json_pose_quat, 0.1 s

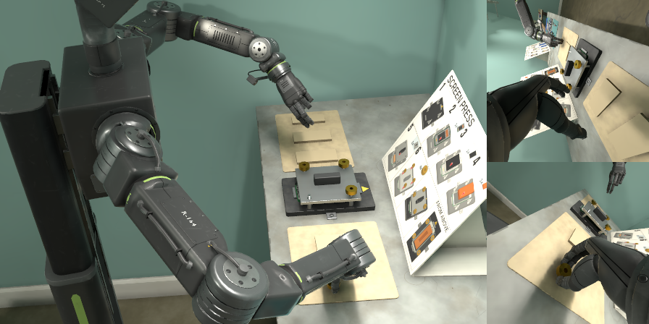R 436 -249 17, 0 0 -100, 15 99 0, 22, tips 13 20 105, 20 54 105, 5 55 105, -8 34 55, -18 33 49. L 512 237 126, 57 -5 -82, 9 100 0, 72, tips 13 3 105, 20 -81 106, 5 -82 105, -8 -34 56, -18 -33 50. Base. Camera 144 -1103 992, 12 80 -59, 98 -19 -7
{"right": {"position": [0.436, -0.249, 0.017], "rotation": [0.001, -0.075, -0.997, 0.001], "gripper": 0.022, "thumb": [0.013, 0.020, 0.105], "index": [0.020, 0.054, 0.105], "middle": [0.005, 0.055, 0.105], "ring": [-0.008, 0.034, 0.055], "little": [-0.018, 0.033, 0.049]}, "left": {"position": [0.512, 0.237, 0.126], "rotation": [0.299, 0.040, 0.953, -0.014], "gripper": 0.072, "thumb": [0.013, 0.003, 0.105], "index": [0.020, -0.081, 0.106], "middle": [0.005, -0.082, 0.105], "ring": [-0.008, -0.034, 0.056], "little": [-0.018, -0.033, 0.050]}, "base": [0.000, 0.000, 0.000]}

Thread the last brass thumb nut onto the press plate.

{"right": {"position": [0.436, -0.248, 0.021], "gripper": 0.006, "thumb": [0.014, 0.031, 0.102], "index": [0.019, 0.050, 0.104], "middle": [0.005, 0.051, 0.104], "ring": [-0.008, 0.034, 0.052], "little": [-0.017, 0.033, 0.047]}}
